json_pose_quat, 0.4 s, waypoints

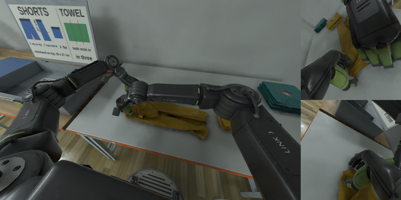R 370 234 18, 0 -1 -100, 36 93 -1, 43, tips 15 18 124, 21 76 125, 4 76 125, -13 76 121, -28 77 109. L 492 236 21, 1 -1 -100, 2 100 -1, 42, tips 15 -19 124, 21 -75 125, 4 -75 125, -13 -76 121, -27 -78 109. Base. Camera 99 24 459, 65 18 -73, 27 -96 0
{"right": {"position": [0.370, 0.234, 0.018], "rotation": [0.001, 0.183, 0.983, -0.003], "gripper": 0.043, "thumb": [0.015, 0.018, 0.124], "index": [0.021, 0.076, 0.125], "middle": [0.004, 0.076, 0.125], "ring": [-0.013, 0.076, 0.121], "little": [-0.028, 0.077, 0.109]}, "left": {"position": [0.492, 0.236, 0.021], "rotation": [0.003, 0.008, 1.000, -0.004], "gripper": 0.042, "thumb": [0.015, -0.019, 0.124], "index": [0.021, -0.075, 0.125], "middle": [0.004, -0.075, 0.125], "ring": [-0.013, -0.076, 0.121], "little": [-0.027, -0.078, 0.109]}, "base": [0.000, 0.000, 0.000]}

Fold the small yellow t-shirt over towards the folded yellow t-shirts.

{"right": {"position": [0.370, 0.235, 0.017], "gripper": 0.042, "thumb": [0.015, 0.019, 0.124], "little": [-0.027, 0.078, 0.109]}, "left": {"position": [0.492, 0.236, 0.018], "thumb": [0.015, -0.018, 0.124]}}
